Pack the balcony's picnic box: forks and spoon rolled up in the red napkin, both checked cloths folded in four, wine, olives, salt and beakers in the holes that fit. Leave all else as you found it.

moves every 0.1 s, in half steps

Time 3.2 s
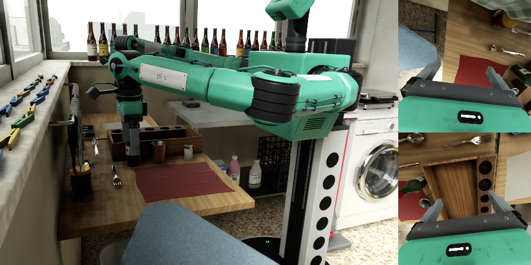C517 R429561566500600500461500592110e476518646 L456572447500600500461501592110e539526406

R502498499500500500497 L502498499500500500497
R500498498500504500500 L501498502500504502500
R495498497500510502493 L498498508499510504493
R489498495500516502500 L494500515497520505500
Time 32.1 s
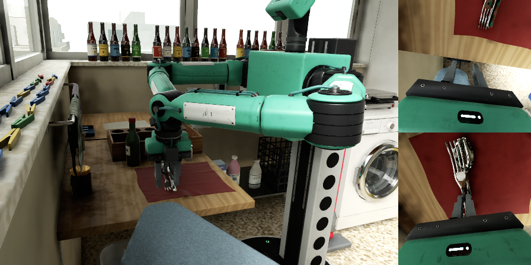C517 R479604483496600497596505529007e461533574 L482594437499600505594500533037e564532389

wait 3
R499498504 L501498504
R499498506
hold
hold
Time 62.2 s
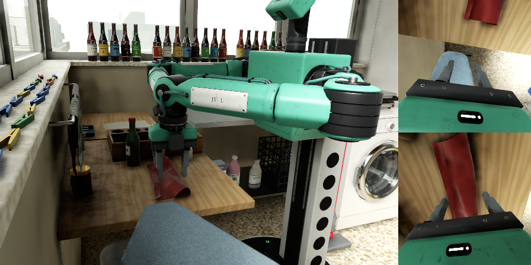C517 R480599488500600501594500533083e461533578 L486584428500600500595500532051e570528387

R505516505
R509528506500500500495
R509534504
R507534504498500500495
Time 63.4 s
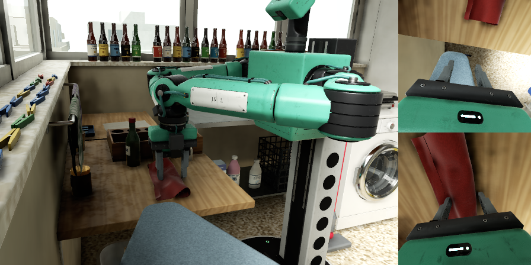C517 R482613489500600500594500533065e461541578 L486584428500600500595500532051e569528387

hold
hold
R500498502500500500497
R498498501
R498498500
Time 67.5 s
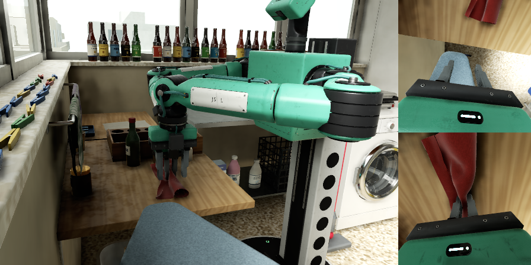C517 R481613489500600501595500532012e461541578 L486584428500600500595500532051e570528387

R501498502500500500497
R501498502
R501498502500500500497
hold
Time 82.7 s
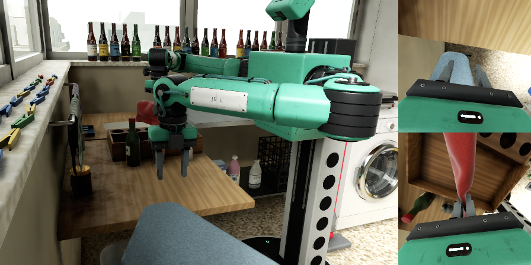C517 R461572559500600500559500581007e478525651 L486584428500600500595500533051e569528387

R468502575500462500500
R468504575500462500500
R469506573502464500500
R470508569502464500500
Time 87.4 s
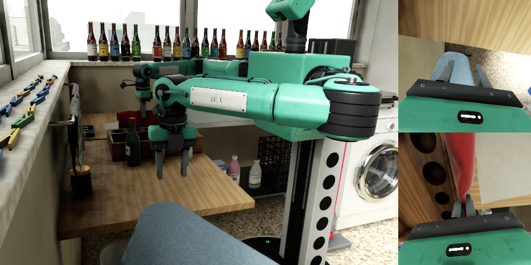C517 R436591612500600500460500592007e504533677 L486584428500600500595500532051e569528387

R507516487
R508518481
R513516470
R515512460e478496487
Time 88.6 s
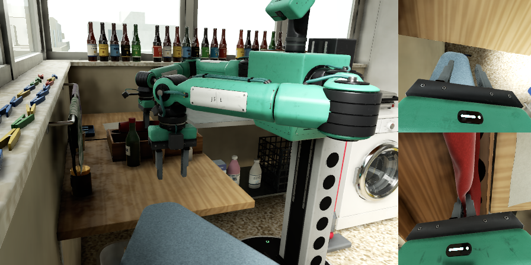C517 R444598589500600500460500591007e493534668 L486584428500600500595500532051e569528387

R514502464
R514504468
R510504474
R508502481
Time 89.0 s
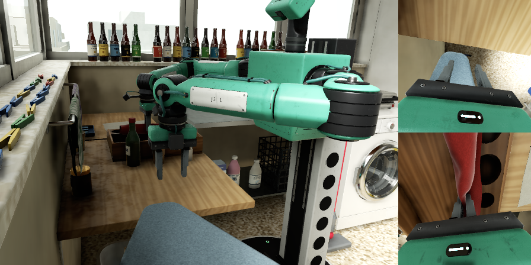C517 R447599582500600500460500591007e489535665 L486584428500600500595500532051e569528387

hold
R502498499
hold
hold
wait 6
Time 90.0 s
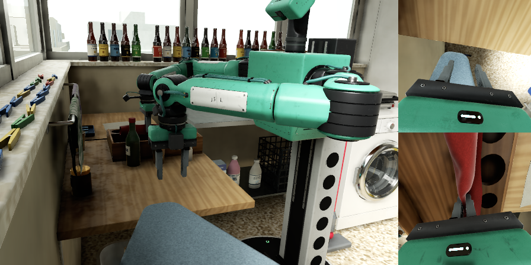C517 R447600581500600500460500591007e489535664 L486584428500600500595500533051e569528387

hold
hold
hold
hold
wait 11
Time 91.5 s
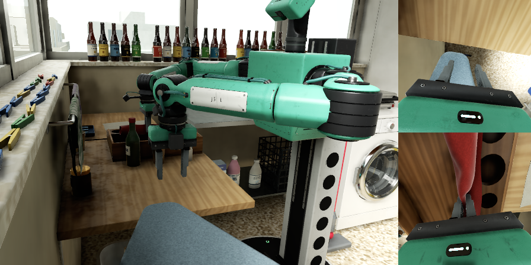C517 R447600581500600500460500591007e489535665 L486584428500600500595500532051e569528387

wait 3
R502502499
R503508497
R503516495
R503520497
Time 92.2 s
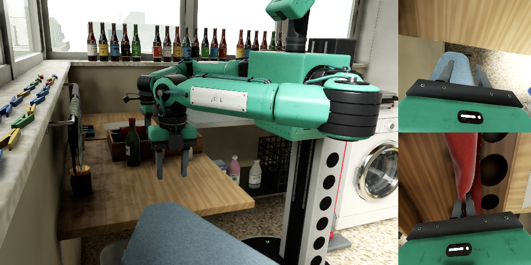C517 R447602581500600500460500592007e488535664 L486584428500600500595500532051e569528387

R502522499
R500522498e492498492
R500522498e492498492
R500518498e494504492
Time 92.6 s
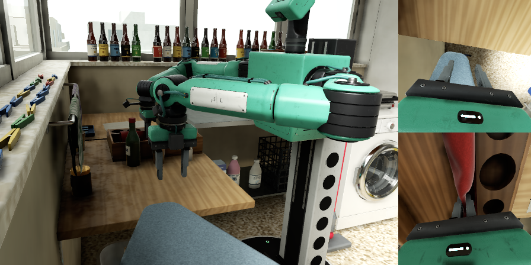C517 R447607580500600500460500591007e487536663 L486584428500600500595500532051e569528387

R502514500
R501512502
R501510502
R502506500
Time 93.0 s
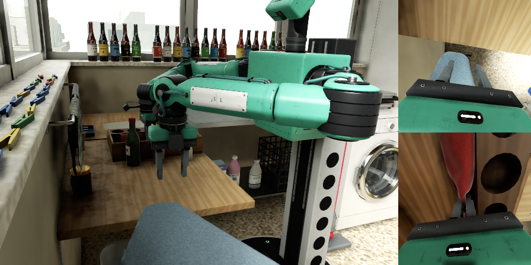C517 R447610581500600500460500591007e487537663 L486584428500600500595500532051e569528387

hold
hold
hold
R502498500
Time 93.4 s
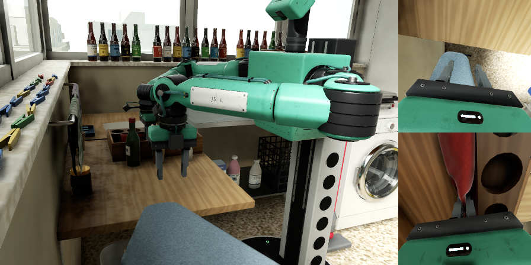C517 R447610581500600500460500591007e487537663 L486584428500600500595500532051e569528387

R502498500500500500510
R502498499
R503498495500500500515
R504496493
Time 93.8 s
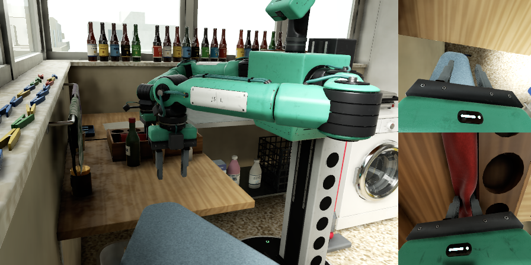C517 R447610580500600500460500591025e487537663 L486584428500600500595500532051e569528387

R503496495502500500503
R503492495
R503486497
R502474499
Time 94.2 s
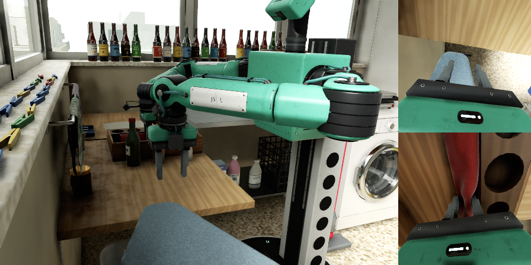C517 R447608579500600501460500591028e486537662 L486584428500600500595500532051e569528387

R502462499500500500503
R502448499
R502440500
R503444497498506500500
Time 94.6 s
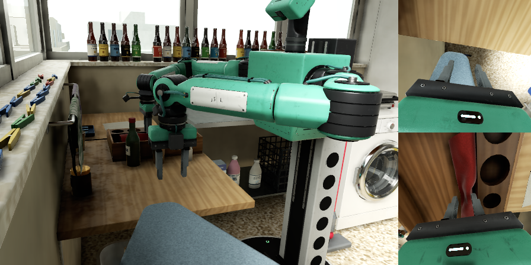C517 R447598579500600500460500592031e487534663 L486584428500600500595500532051e569528387

R502448492500512502504
R501444488500522500500
R498434483500528500500
R497432479500530500500
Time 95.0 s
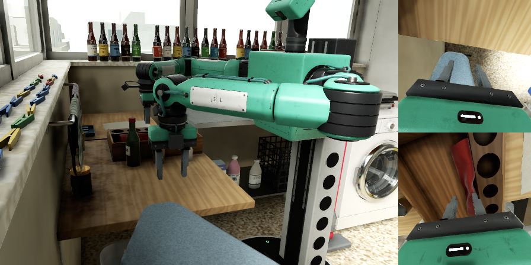C517 R447586576500600500476500597035e486532662 L486584428500600500595500533051e569528387

R497436477500530500504e481478477
R498444475500532500500e479478475
R498450475500530500500e479484475
R499464477500524500500e481488475
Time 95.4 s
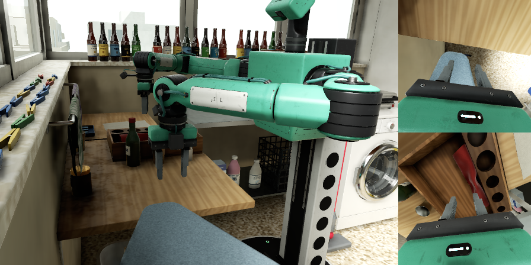C517 R446575571500600500497500600039e482528657 L486584428500600500595500532051e569528387

R500476484500518500500
R500486490500510500500
hold
hold
hold
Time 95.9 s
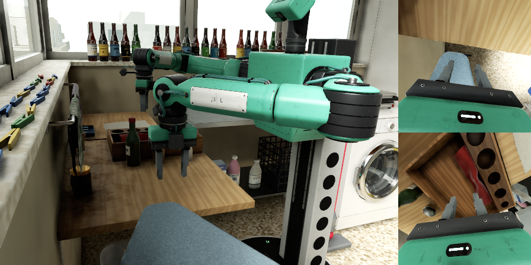C517 R445573569500600500503500600039e481526655 L486584428500600500595500532051e569528387

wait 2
R503500503
hold
R502500500
hold
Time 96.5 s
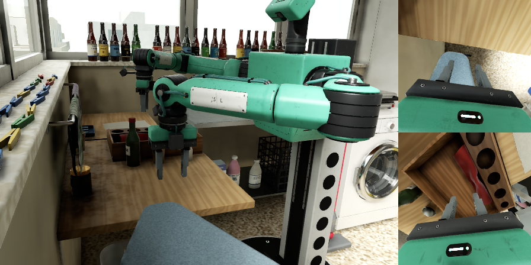C517 R446573569500600500503500600039e481526655 L486584428500600500595500533051e569528387

hold
R501490496497508503500 L496492499500500502500
R498478491495516505500 L490484498499500506497
R493466484494524509500 L480474497497498512500
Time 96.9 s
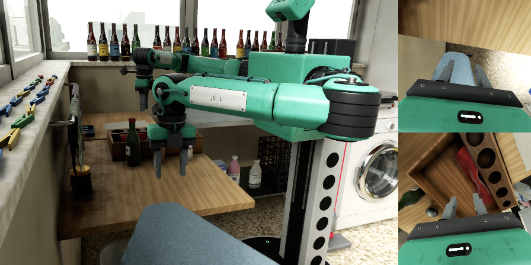C517 R445571568498600499509502600039e481526655 L485583428498600499595502533048e569528387

R491460475493528511503 L474470496495498513500e491486504
R489456467491532512500 L470464497494500515500e486482507
R486456462491534512500 L467462501494500515500e486484507
R483460457491534512500 L465464502494498515500e484488509
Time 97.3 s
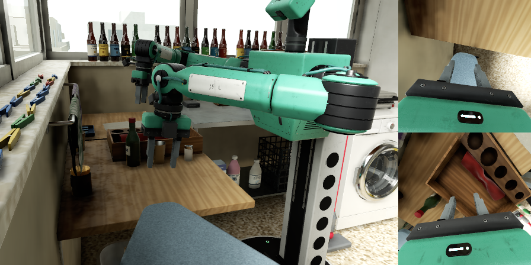C517 R442563562489599495530508595042e479523652 L478576428488599496594512533048e568525388

R482460455491534512500 L464462504494498515500e481486510
R481464450491534512500 L464462506494498515500e481488510
R481466448491532512500 L461458507494500515497e479488512
R479466442487530513500 L457456508494500517500e476486513
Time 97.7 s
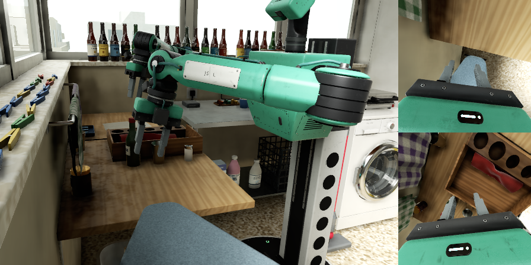C517 R438556552479598492551517584042e474519644 L470568429478597492591523533047e564521389

R478466435484528515500 L454454512494500519500e476482515
R474464424482528516500 L453448518494500519500
R471466411481526518500 L449444523493500521500
R469466404481526518500 L447444527493500521500
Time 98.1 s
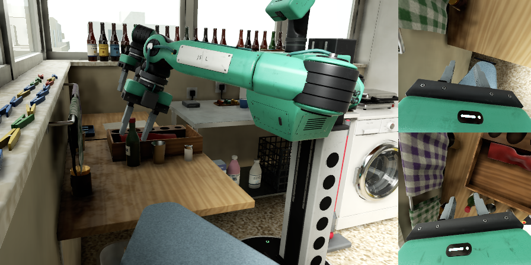C517 R432549536466593486564533569042e469516633 L459558432465593487587537532045e559517393

R468470400479526518500 L444446528493500521500
R465472402480526516500 L442450528493500521500
R465478404480526516500 L444456528493500521500
R465484410481524518500 L446466522493500521500
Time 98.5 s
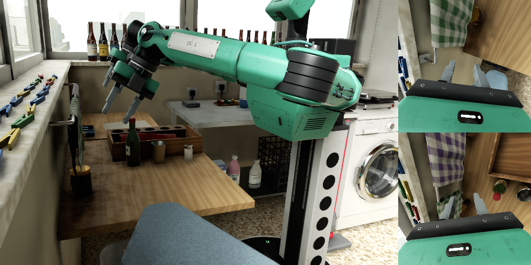C517 R424543515453586481571549550042e464514616 L447548438452586483581551529045e552514398

R465490420481522518500 L448474519493500521500
R465494428484516515500 L450482513494500519500e472494522
R466496433487512513500 L452486513494500517500
R465500438487510513500 L453488510494500517500
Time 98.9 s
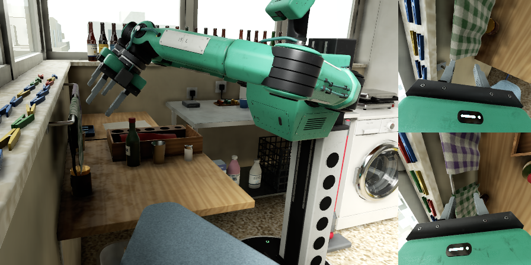C517 R417542499442578479571562535042e461514602 L436544441441578479573563527045e546512403

R466502443486510515500 L455490508494500515500
R471504456489508512500 L464492504495500513500
R481502469492506508500 L476494505496500509500
R491500486 L489496504499500506500
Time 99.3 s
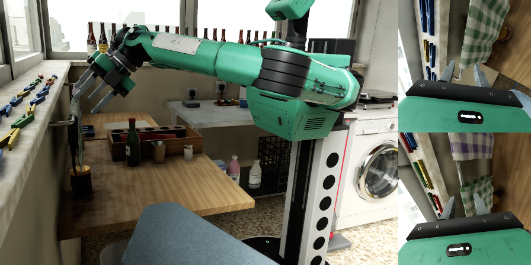C517 R410543489434572477567570525042e461515594 L427543442434572476567570524045e542513406

hold
hold
hold
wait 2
L502500499
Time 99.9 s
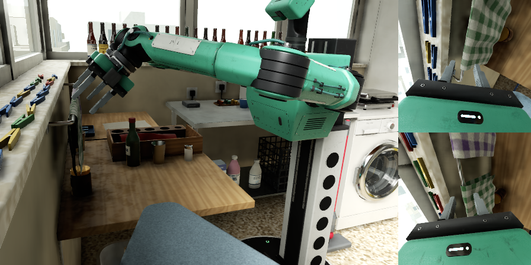C517 R410543489434571476567570525042e461516593 L427543442434571476567571524045e542514406

hold
hold
L504498501
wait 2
R496504499 L496504499
